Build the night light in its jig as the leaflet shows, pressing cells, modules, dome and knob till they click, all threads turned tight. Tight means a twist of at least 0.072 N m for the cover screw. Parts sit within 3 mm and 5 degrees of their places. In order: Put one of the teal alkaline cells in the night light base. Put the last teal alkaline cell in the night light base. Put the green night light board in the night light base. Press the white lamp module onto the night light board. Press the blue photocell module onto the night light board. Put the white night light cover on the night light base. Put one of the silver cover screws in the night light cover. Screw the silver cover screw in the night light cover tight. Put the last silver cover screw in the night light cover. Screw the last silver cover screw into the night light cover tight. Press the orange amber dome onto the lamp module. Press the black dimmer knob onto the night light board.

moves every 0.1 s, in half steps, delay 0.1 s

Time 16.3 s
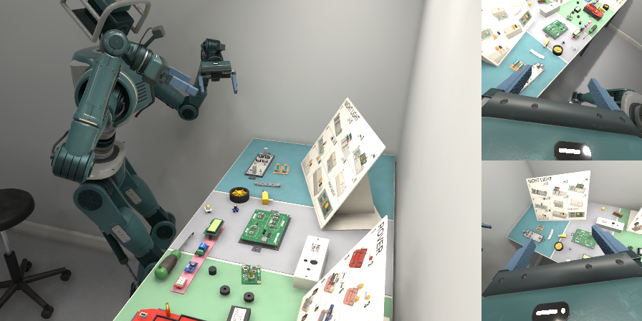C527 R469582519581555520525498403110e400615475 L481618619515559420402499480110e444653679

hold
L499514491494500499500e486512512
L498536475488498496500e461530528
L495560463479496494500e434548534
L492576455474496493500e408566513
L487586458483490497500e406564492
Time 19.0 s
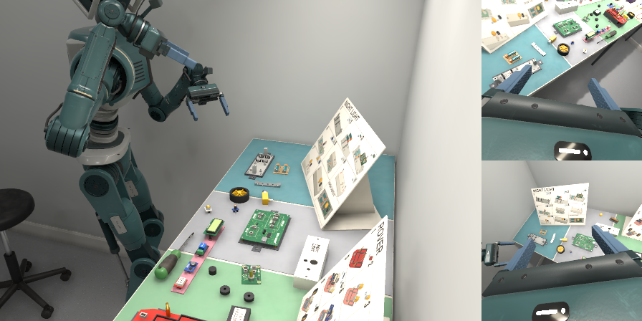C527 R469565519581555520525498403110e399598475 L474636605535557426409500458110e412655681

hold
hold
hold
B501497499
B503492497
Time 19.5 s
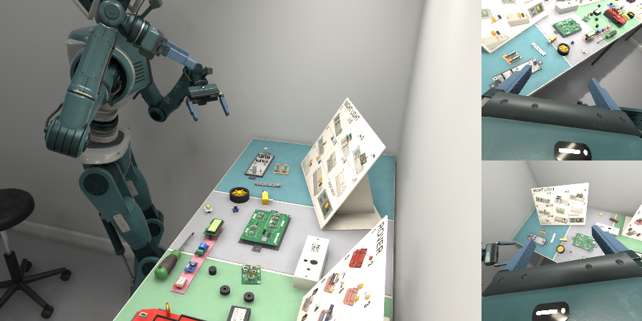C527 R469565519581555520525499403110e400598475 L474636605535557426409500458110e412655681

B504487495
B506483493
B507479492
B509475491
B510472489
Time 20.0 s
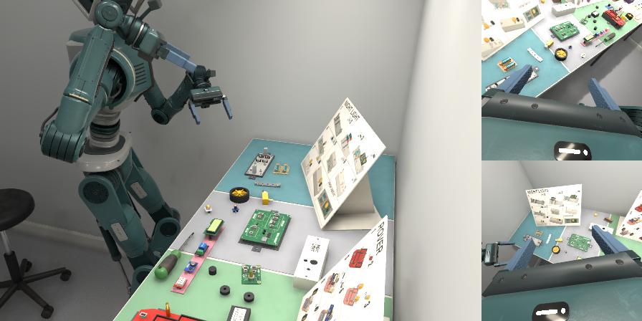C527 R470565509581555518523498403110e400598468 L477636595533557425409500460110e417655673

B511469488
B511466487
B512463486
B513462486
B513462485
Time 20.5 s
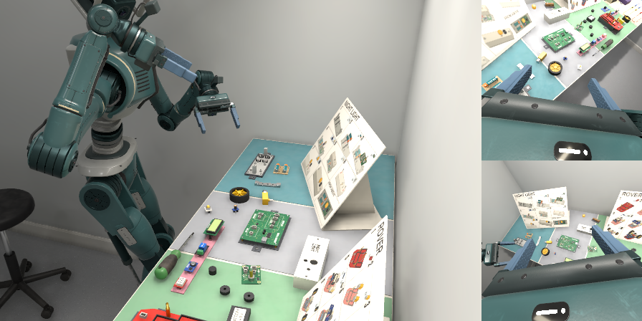C527 R473565487582555515518498402110e401598451 L484636573530557424407500464110e427655655

L500500500 B513462485
B513462485
B512463486
B512465487
B511467488
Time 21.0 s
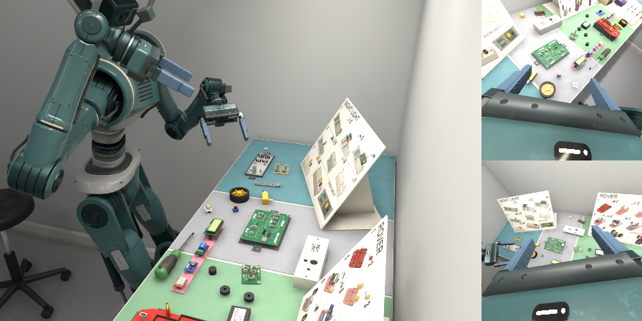C527 R475565463583555510513499401110e401598430 L491636548525557422405500469110e438655633

B511470488
B509473489
B508477491
B507480493
B505485494
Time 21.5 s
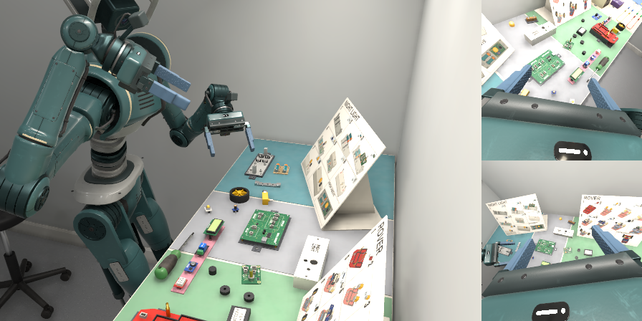C527 R475565445583555507509499400110e400598414 L494636529522557421404500473110e446655615

B503490496
B502494498
hold
hold
hold
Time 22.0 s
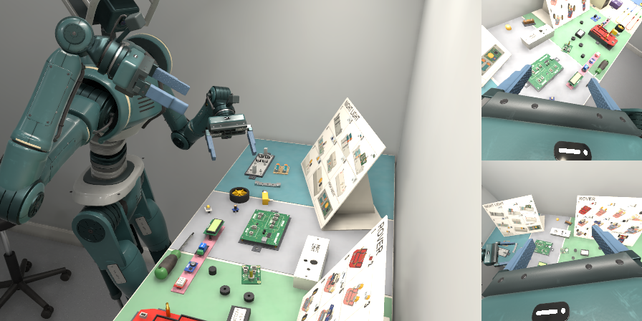C527 R476565440583555506508499400110e400598409 L495636524522557421403500474110e448655609

hold
hold
hold
E507500
E529500
E557500
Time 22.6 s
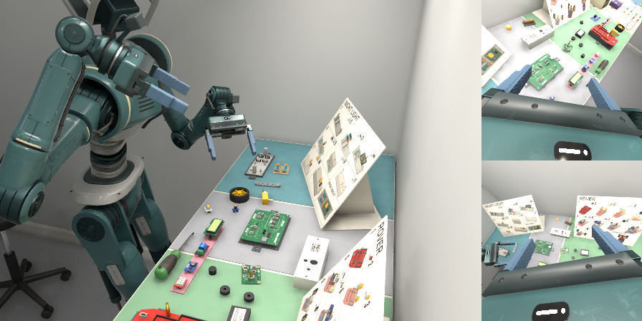C527 R475565440583555506508498400110e400598409 L495636524522557421403500474110e448655610

E577500
E576500
E555500
hold
hold
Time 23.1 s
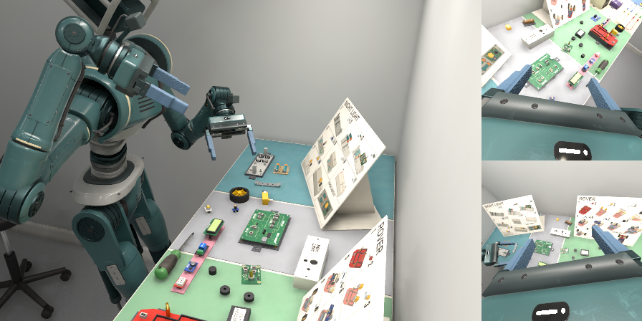C527 R475565440583555506508498400110e400598409 L495636524522557421403500474110e448655610

hold
hold
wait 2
L507502512502504499460
L514504529503508501460
L524508549505510502460
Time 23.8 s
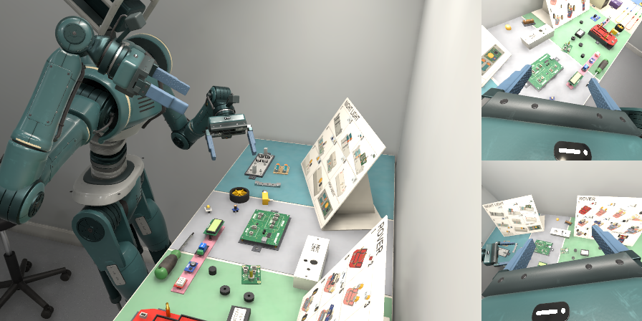C527 R475565440583555506508499400110e400598409 L496636525521558421403501475108e448655610

L532510565505512502460
L543512580506514500460e513480553
L547514591506514500460e511478554
L552516598506512500460e512474556
L553518599505512502460e513472553
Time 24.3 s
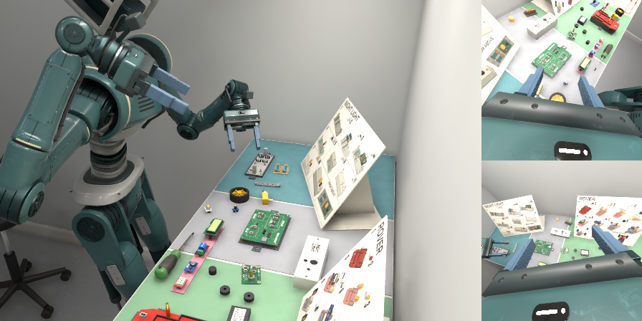C527 R475565440583555506508499400110e400598409 L505639543511562422401501486063e452650623

L553518599505514502468e514470546
L552520598506514500500e516470541
L552524598508514499500e519470536
L550528598508514499500e521470530
L551534596506512500500e523470525
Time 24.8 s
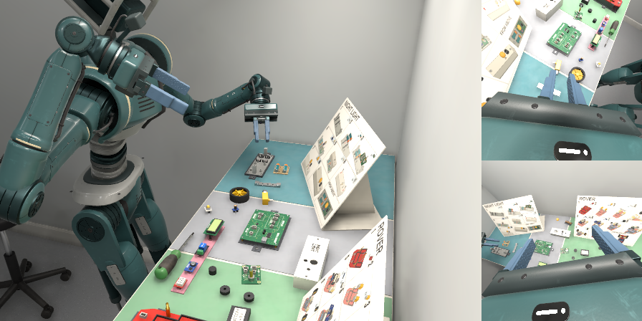C527 R475565440583555506508498400110e400598409 L518645570501566425400500499022e456642635

L550540592506512500500e525470520
L547552589506514500500e527472513
L544562582508514499500e528474506
L535570566508512499500e525480498
L523570547507512497500
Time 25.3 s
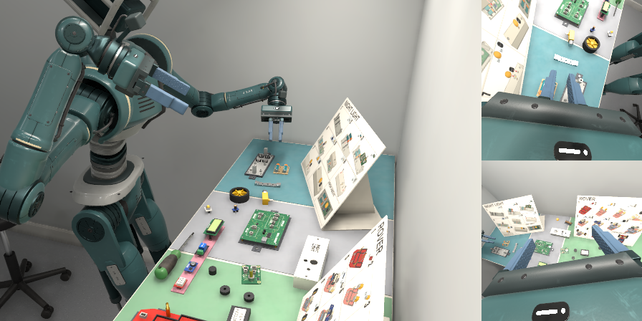C527 R475565440583555506508498400110e400598409 L531657594492570429401500512022e463635640

L512564525506510498500
L506550510506508498500
L501534504
L500520500502502499500
L499512498
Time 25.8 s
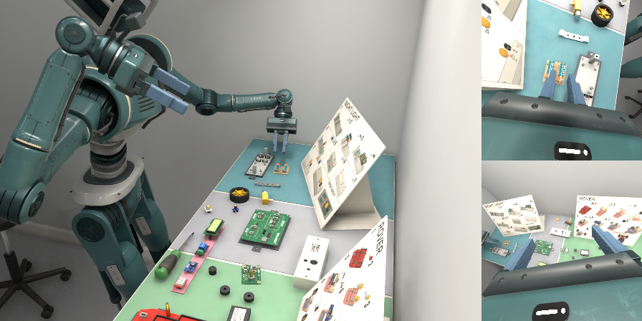C527 R476565440583555506508498400110e400598409 L534671602487573433402500520022e467633638

hold
hold
hold
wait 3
L496506491
L493514477
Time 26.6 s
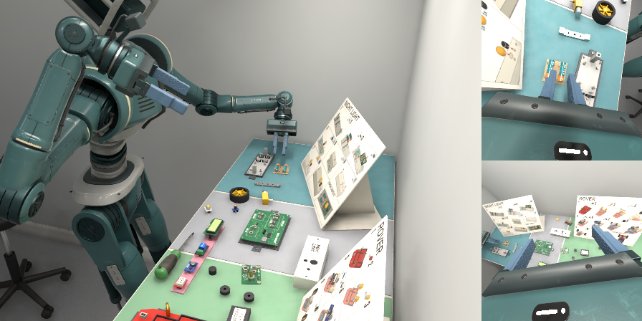C527 R475565440583555506508499400110e400598409 L534673601486573433402500520022e467633637

L489526468
L489532468
L491534478
L496528489
L499522496501500502500
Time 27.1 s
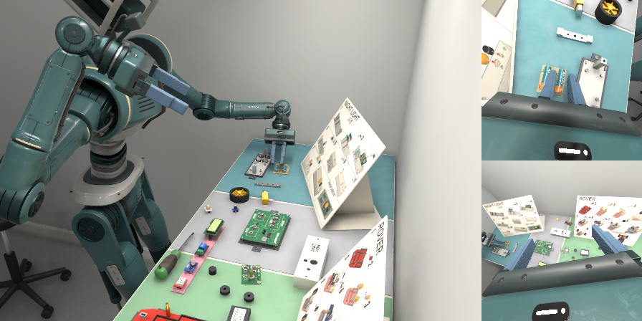C527 R475565440583555506508499400110e400598409 L531680594486573433402500521022e465636635

L500514500
hold
L500502500
L500502500
hold
hold
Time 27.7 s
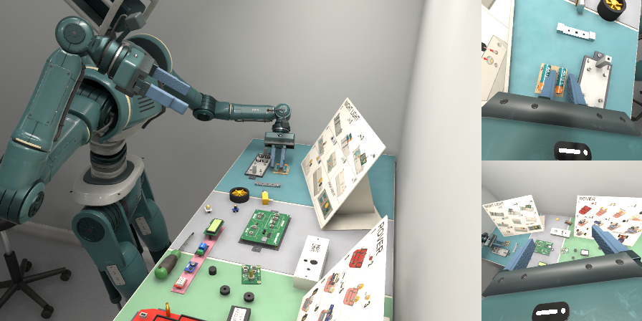C527 R475565440583555506508498400110e400598409 L531683594486573433402500520022e465637634

hold
hold
L500500500500500500478
hold
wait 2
L499486498
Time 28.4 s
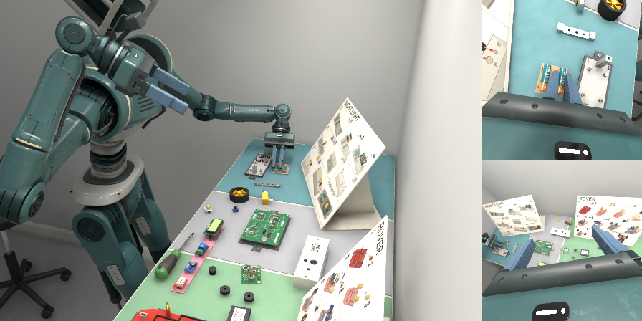C527 R475565440583555506508498400110e400598409 L531683594486573433402500520013e465637634

L499466496500498500500
L498460494500488500500e484506509
L497474493501474502500
L497490488499466503500
L498496486499464503500
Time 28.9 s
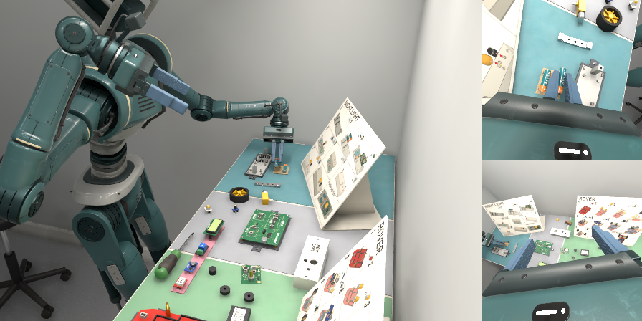C527 R475565440583555506508498400110e400598409 L531676593492574433401499511013e461638636

L497496486501462502500
L497496486501462502500
L497496486501462502500
L497498486501464502500e459522495
L497498486501464502500
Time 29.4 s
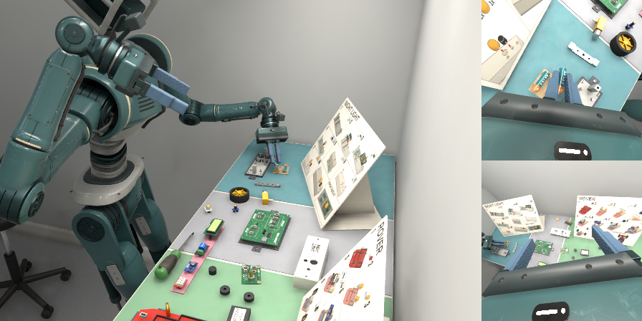C527 R475565440583555506508498400110e400598409 L530675589514574434403498477013e450643638

L497496486499462503500
L496496489499462503500
L496498489501464502500
L496498489501464502500
L495498487501462502500
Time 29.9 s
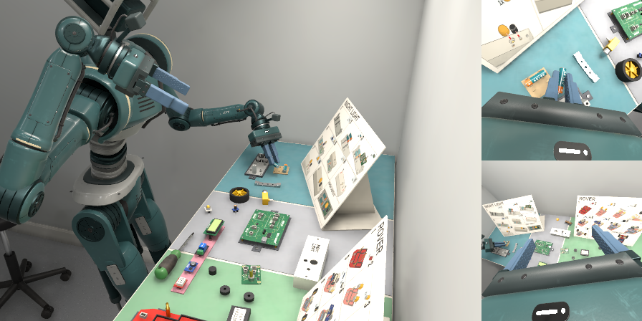C527 R475565440583555506508498400110e400598409 L529674586534575443417497445013e440648636

L494498490501462502500e471522471
L496498489501464502500
L496496489501462502500
L494496490501462502500
L492498490501462502500
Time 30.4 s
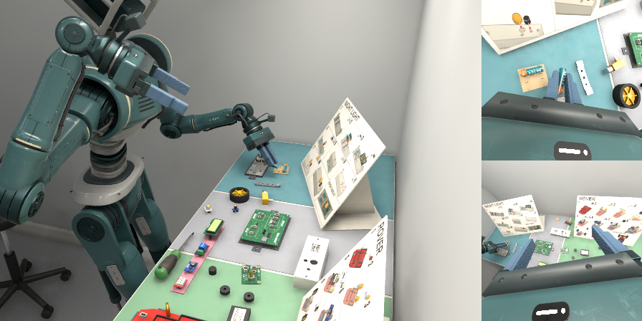C527 R476565440583555506508498400110e400598409 L528674583551576459440496420013e433653629

L492498490501464504500
L494498491501466504500e491512467
L497496493501472502500e504500500
L499492487500478500500e539468575
L499494487500480500500e577426633
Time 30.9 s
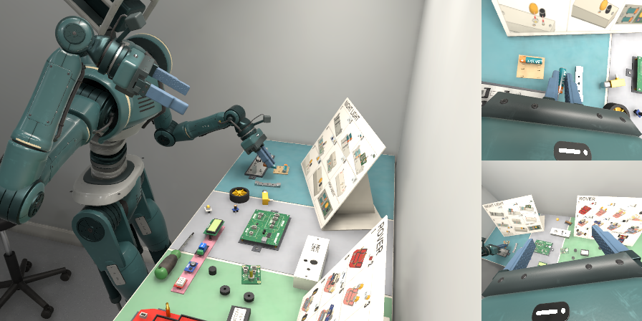C527 R475565440583555506508499400110e400598409 L526673580559577477469496405013e430657621

L494500491499480503500e603394638
L491504499499480503500e606382608
L491504504500480504500e601386569
L493502505500476504500e597394537
L493502505500470504500e587414508
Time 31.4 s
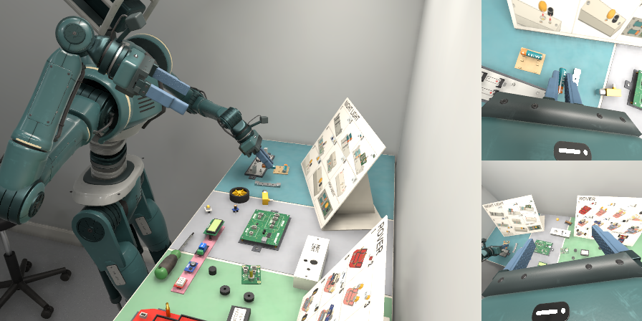C527 R475565440583555506508498400110e400598409 L525672578563577489486496401013e454632649

L493502505501466504500e565450485
L491498499501464504500e544486469
L490498497501462502500e532508461
L490498497501462502500
L490498497501462502500
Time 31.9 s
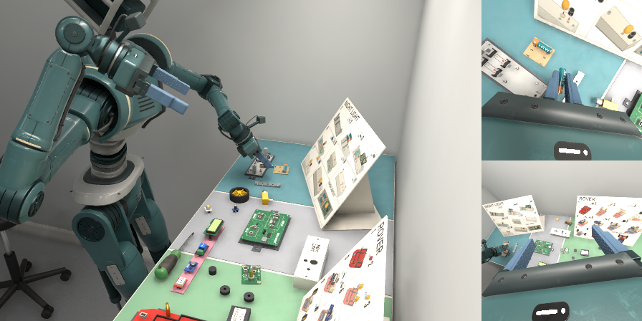C527 R475565440583555506508498400110e400598409 L523672579562578508518497402013e470621646

L490498497501464502500e525510460
L491498499501464502500e532498461
L494496500501462502500e532494461
L492498501501462504500e528494463
L493498503501462504500e526492464
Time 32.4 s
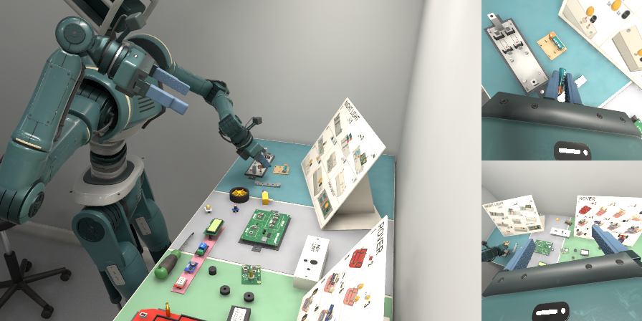C527 R476565440583555506508498400110e400598409 L521671578554579529550498413013e477623636

L493498503501464502500e524490469
L491498504501464502500e522490470
L492498512503462501500e521486477
L494496535504462499500e517476495
L499494561506466498500e512462519
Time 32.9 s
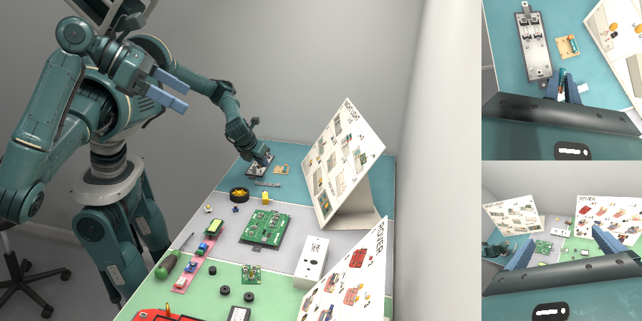C527 R475565440583555506508498400110e400598409 L519671580539579546577500436013e483620627

L508496585506470498500e506446543
L517498601506474498500e501438551
L520500608507476495500e494442554
L518504603505476496500e485462549
L514516583504480499500
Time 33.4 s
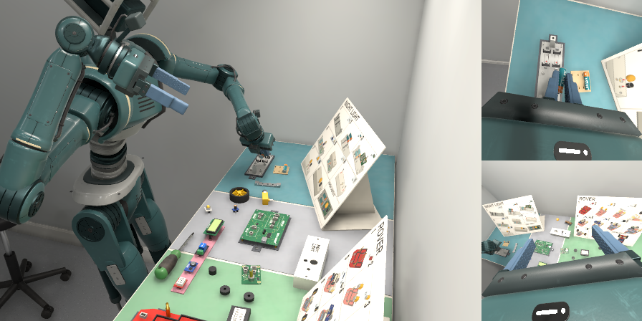C527 R476565440583555506508498400110e400598409 L521670602527575560591500459013e484607638

L510528556504488499500
L507532527
L503528507502498499500
L499516498
hold
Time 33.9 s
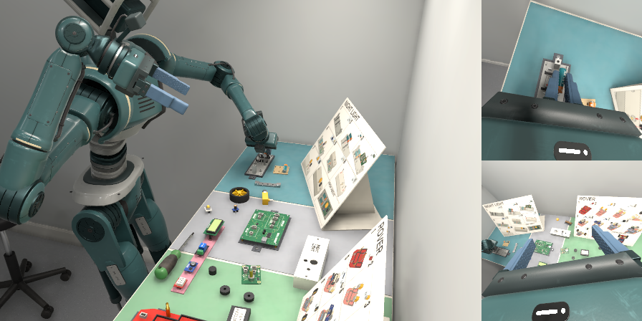C527 R475565440583555506508499400110e400598409 L524676616522573564595500468013e481607642

L500500500
hold
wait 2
L500502500
L500504500500502500500
L500508500
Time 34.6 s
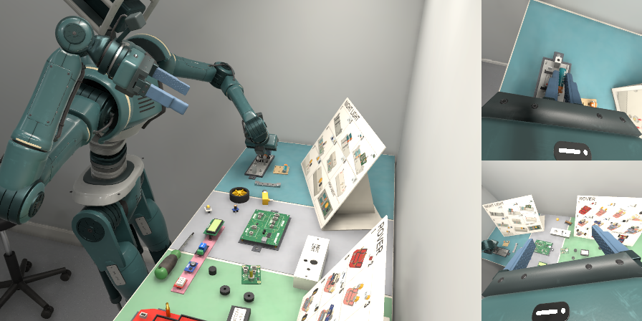C527 R475565440583555506508498400110e400598409 L524677615522573565595500468013e481607642

L500510500
L500510500
L500510500
L500510500
L500510500
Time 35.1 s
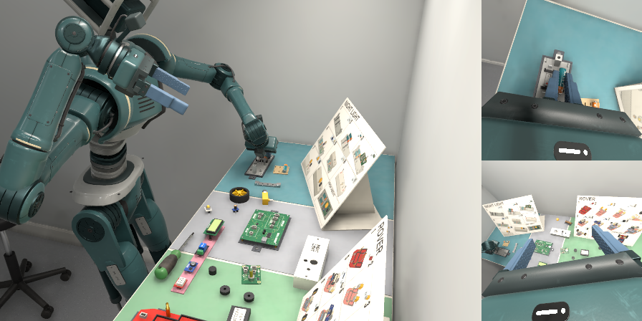C527 R475565440583555506508499400110e400598409 L524679615522573564595500468013e481608642

L500512500498502501500
L498516501
L498518501
L498518501
L498518501497500503500
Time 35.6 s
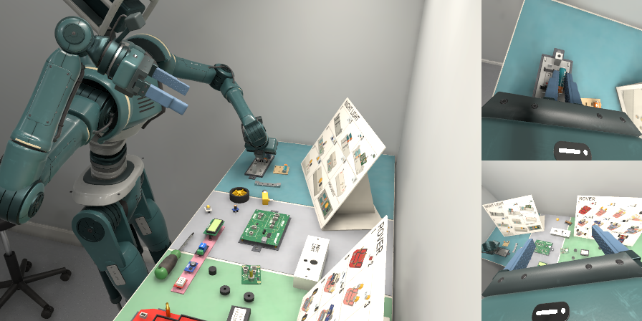C527 R475565440583555506508499400110e400598409 L524681615523573564594499467013e481609641

L496520501
L496524501
L503502501500500500500
L501502502499500503500
hold
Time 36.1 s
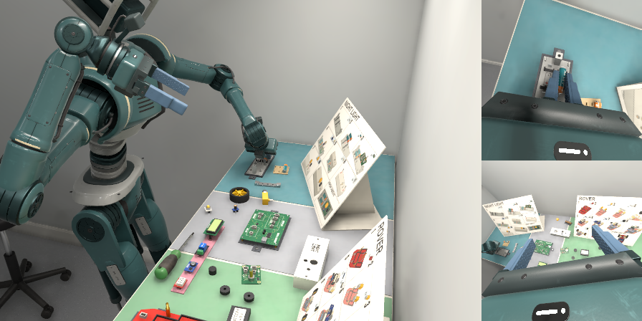C527 R475565440583555506508499400110e400598409 L524681615523573564594499467013e481609641

L500502500498500501500
hold
hold
L500502500498500501510
L498502501
hold
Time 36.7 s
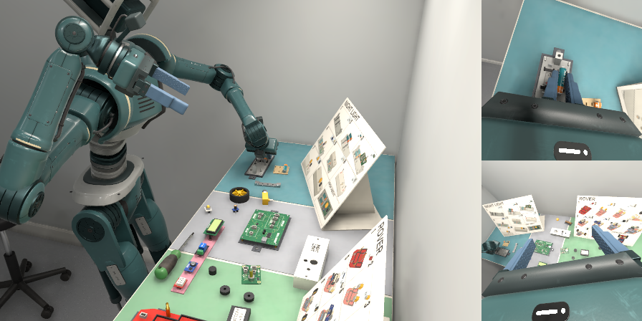C527 R475565440583555506508498400110e400598409 L524681615522574564594500467020e481609641

hold
hold
L500490500
L500478500
L505464491498498501500
L511452478496496501500
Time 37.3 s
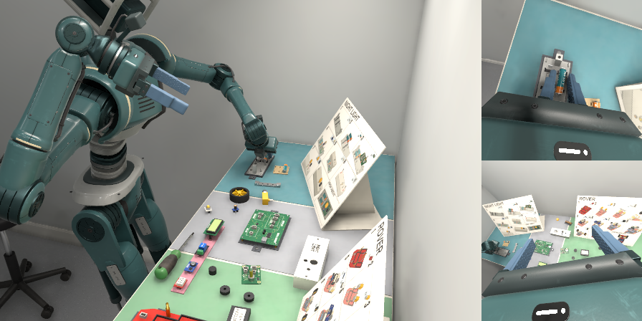C527 R476565440583555506508498400110e400598409 L524679615522574563594500467023e481608642

L522452452494494502500
L531462432494492502500
L538476418494492502500
L540488413493490503500
L536500419493490503500
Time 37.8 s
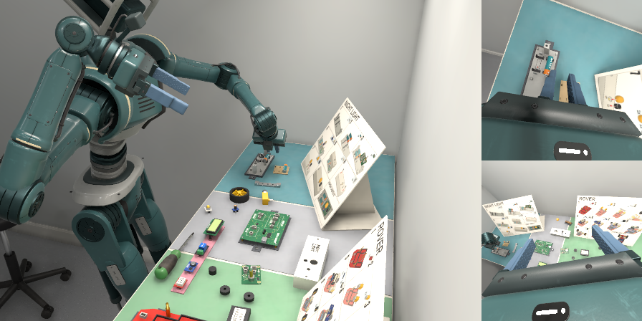C527 R475565440583555506508498400110e400598409 L530669602517577561596500473023e487606633

L529508432492492501500
L520518453494492500500
L513522473496494500500
L507522486496496501500
L502516495
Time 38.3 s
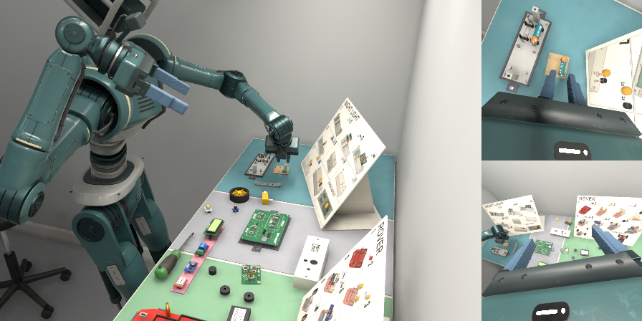C527 R475565440583555506508498400110e400598409 L537671586511581558598501481023e492609617

L499510498
L500506500
hold
hold
hold
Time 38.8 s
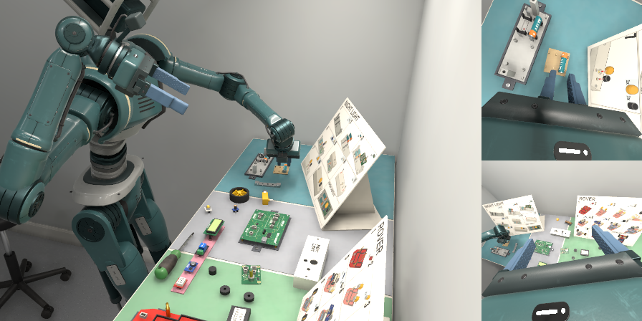C527 R475565440583555506508498400110e400598409 L537674586510582557598501481023e492610615

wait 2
L502504514501502497500
L506508530
L509518544502502499500
L510524548500504500500
L509528539
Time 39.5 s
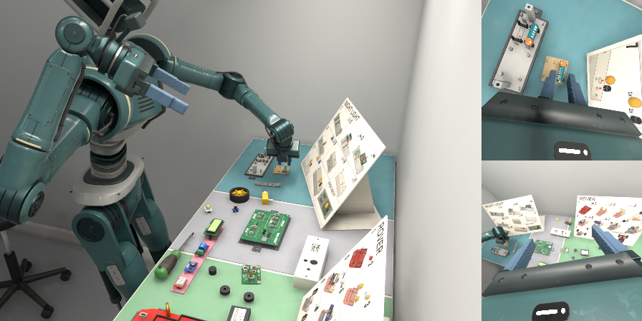C527 R475565440583555506508498400110e400598409 L539677592512581558598500480023e491611619

L507526523
L504522509502502499500
L501516502
L499508498
hold
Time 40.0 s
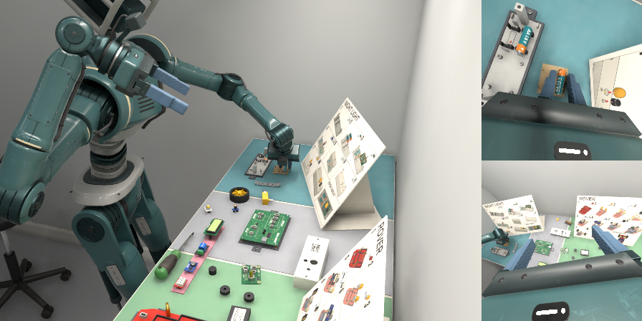C527 R475565440583555506508499400110e400598409 L540682597513581558598500478023e490612621

L500500500
hold
hold
hold
hold
L500500500500500500477
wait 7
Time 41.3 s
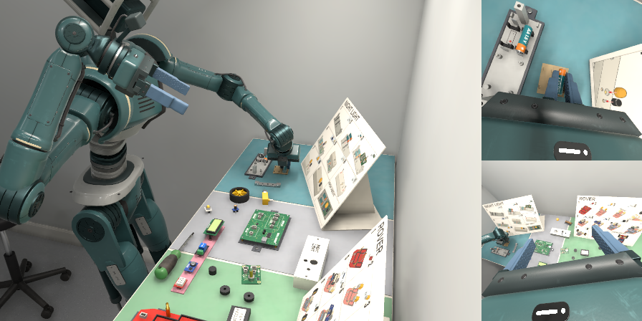C527 R475565440583555506508498400110e400598409 L540682597513581558598500478013e490613621

L500496500
L500486500
L500480500500504500500
L500480500500514500500
L501484502500524500500
